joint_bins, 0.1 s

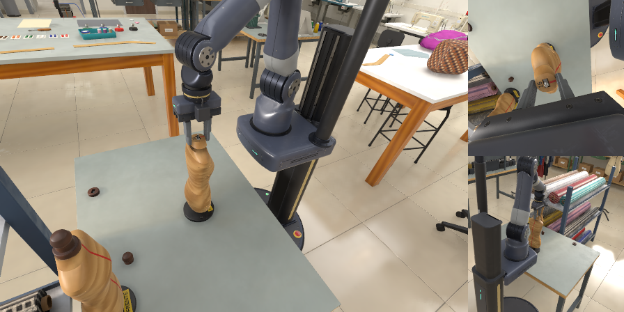R joints -18 19 103 1 58 -74, 399 114 1063, 0 1 -100, -100 -2 0, 41. Torso joints 580. Base. Camera 576 607 1448, -40 -65 -65, -89 45 9

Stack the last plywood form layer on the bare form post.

128 129 129 128 126 128 87 128 128 128 128
